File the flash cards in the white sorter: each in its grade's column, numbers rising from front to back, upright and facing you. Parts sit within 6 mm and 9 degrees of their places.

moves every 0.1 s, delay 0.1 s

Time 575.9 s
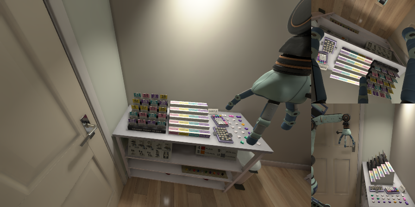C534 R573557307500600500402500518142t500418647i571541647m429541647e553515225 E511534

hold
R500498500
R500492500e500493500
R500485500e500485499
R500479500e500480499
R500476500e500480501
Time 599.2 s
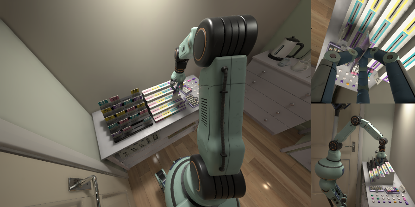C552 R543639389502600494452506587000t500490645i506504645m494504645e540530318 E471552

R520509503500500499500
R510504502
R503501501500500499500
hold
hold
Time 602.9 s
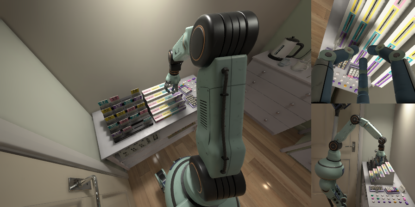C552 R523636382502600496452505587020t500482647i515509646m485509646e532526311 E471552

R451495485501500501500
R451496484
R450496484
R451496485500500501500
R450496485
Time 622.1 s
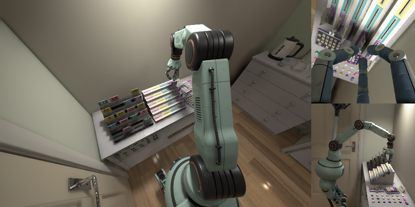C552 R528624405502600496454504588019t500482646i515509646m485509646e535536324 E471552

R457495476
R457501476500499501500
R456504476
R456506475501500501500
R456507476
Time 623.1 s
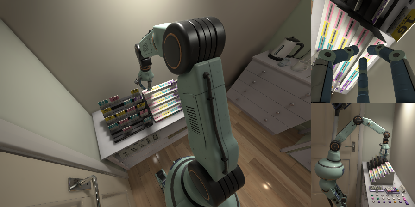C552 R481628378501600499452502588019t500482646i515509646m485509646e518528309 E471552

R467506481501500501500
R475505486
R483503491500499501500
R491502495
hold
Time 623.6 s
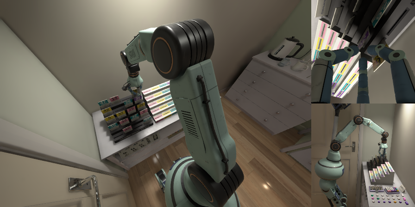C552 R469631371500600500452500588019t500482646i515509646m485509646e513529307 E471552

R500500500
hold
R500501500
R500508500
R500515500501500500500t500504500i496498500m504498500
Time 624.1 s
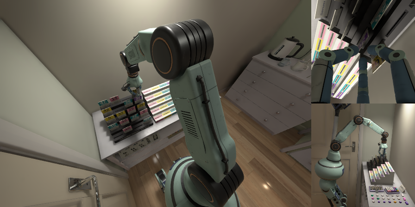C552 R469632372500600500452500588019t500482646i515509646m485509646e513529308 E471552

R500517500
R499515500t500504500i496498500m504498500
R500509500t500504500i496497500m504498500
R500503500t500504500m504498500
Rt500502499i497498498m503498498
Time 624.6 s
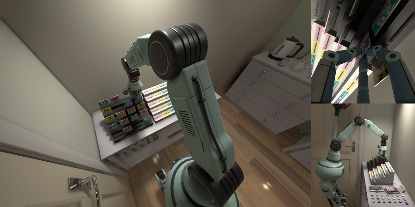C552 R469638372500600500452500588006t500489646i510505647m491506647e512531309 E471552

Rt500505498i492496496m508495496
R500498500t500508496i489494493m511494493
R500488500i491494495m509495495
R501477500
R506467504
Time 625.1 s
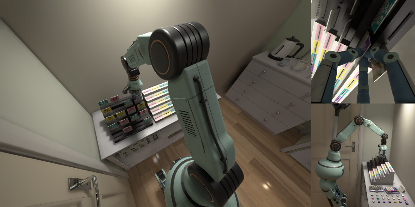C552 R469631372500600500452500588000t500490645i506504645m494504645e513529307 E471552

R513461510
R526466520499500500500
R536476528499500499500
R542486533499500499500
R544492534499500499500
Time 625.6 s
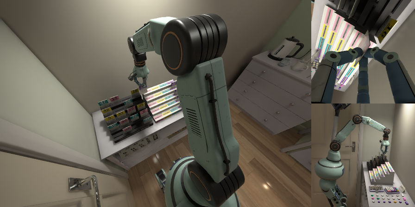C552 R484618383500600499452501587000t500490645i506504645m494504645e520527309 E471552

R545497535499500499500
R545501535
R545503535499500499500
R545503535
R545503535
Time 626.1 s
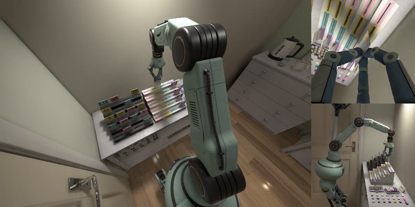C552 R508618402501600497451503587000t500490645i506504645m494504645e528535321 E471552

R543503534500500499500
R540503531499500499500
R535503527
R526502521500500499500
R518502514500500499500
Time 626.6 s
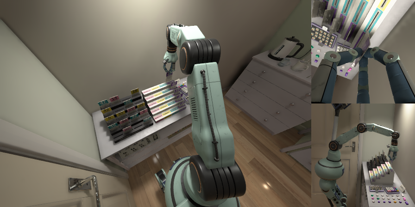C552 R529619418502600495451505587000t500490645i506504645m494504645e535548334 E471552

R509501507
hold
hold
hold
R500508500
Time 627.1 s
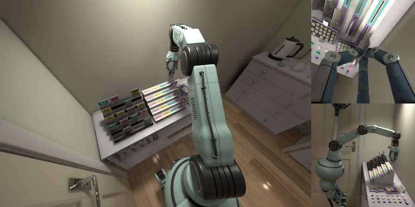C552 R531619419502600495452505587000t500490645i506504645m494504645e536550335 E471552

R500515500500501500500
R500515500
R500511500
R500511499
R500511500
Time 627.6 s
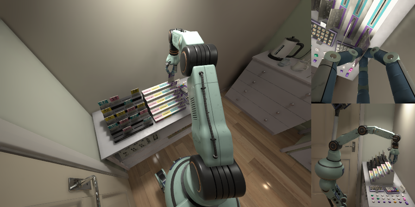C552 R531626419502600495452505588000t500490645i506504645m494504645e536551336 E471552

R500512500
R500512500
R500508500
hold
hold
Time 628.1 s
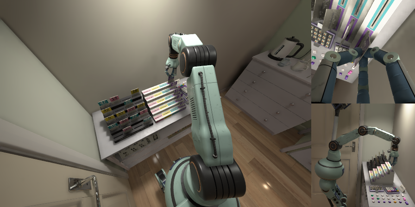C552 R531631419502600495452505588000t500490646i506504645m494504645e536552336 E471552

hold
Rt500503499i496498498m504498498
Rt500501500i499500500m501500500
Rt500498500i502501500m498501500
Rt500496500i504502500m496502500
Rt500494500i506503500m494503500
Rt500494500i506503501m494503501
Ri505503501m495502501
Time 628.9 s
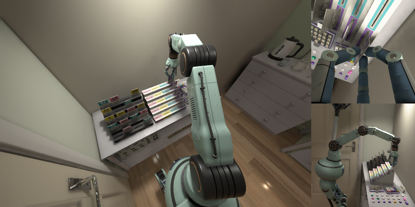C552 R531631419502600495452505588013t500484646i512507645m488507645e536552336 E471552

Rm497502501
Rt500500501i502501501m498501501
R500499500
R500494500
R500487500m499500500
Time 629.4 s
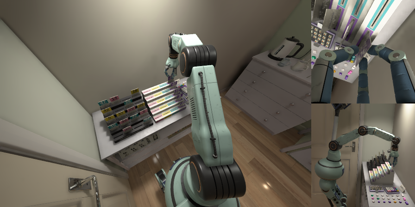C552 R531630419502600495452505588019t500482647i515509647m485509646e536552336 E471552

R498479498
R494472496
R485472489
R472478480
R462487472501500500500
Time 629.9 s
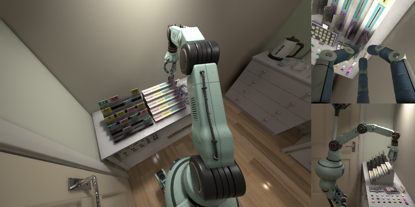C552 R522617413502600496452505588020t500482647i515509647m484509646e533545331 E471552

R457496469
R456503468500500501500
R457507468
R457509468500499501500
R457509469
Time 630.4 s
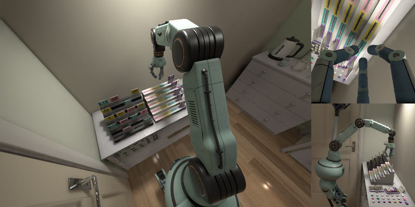C552 R500619397501600497452503588020t500482647i515509647m484509646e524533318 E471552

R457510469501500501500
R457511469
R457510469
R457511469
R456511469500500501500
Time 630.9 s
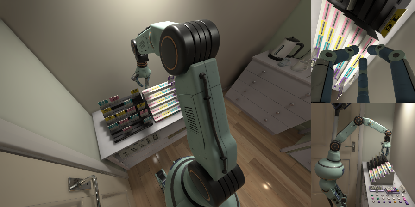C552 R477624380501600498452502588020t500482647i515509647m484509646e516530310 E471552

R456510469
R459510470
R464509473501500501500
R470508478
R478505484
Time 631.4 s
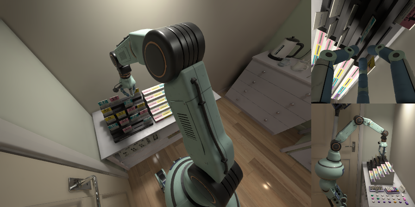C552 R455630364500600500452500588020t500482647i515509647m484509646e508530305 E471552

R486503490
hold
hold
hold
hold
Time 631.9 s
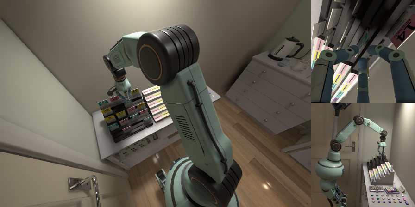C552 R453630363500600500452500588020t500482647i515509647m484509646e506531304 E471552

R500509500
R500517500501500500500t500506500i495497500m504498500
R500518501
R500514500t500506500i495497500m504498500
R500508500i496498500m504498500
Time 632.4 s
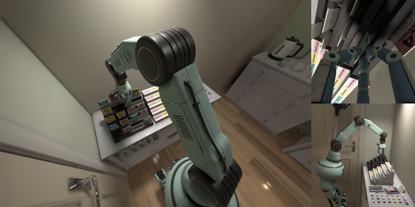C552 R453637363500600500452500588010t500488647i511507647m488507647e505532306 E471552

R500503500t500502499i497498499m502499499
Rt500506497i493496496m506496497
Rt500509496i490493494m510494495
R500498500t500509496i490494494m510494495
R500489500i493494495m507495496
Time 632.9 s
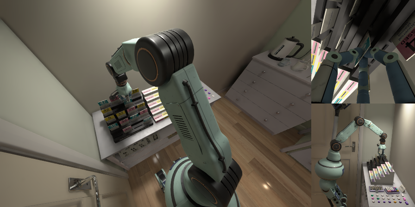C552 R453638363500600500452500588000t500491646i506505645m493505645e505533306 E471552

R501478500i494494496m505496496
R504467500t500506497i495495497m504496497
R510462501i496495497m503496498
R525466502499500500500
R539474504i497495497
